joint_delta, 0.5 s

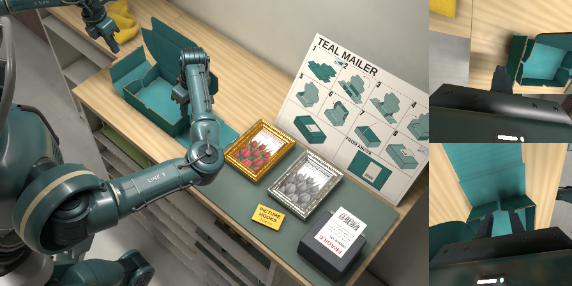R joints 76 18 -73 73 79 -95 143, 531 -69 70, -5 9 -99, -100 2 5, 33. L joints 92 53 -92 92 -85 76 -142, 526 247 121, 15 -20 -97, -3 -98 20, 0. Torso joints 340. Base. Camera -59 -721 1124, 42 40 -81, 67 -74 -1

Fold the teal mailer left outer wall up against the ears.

R489496493484498504492501 L424539533443599436363502 B500500500
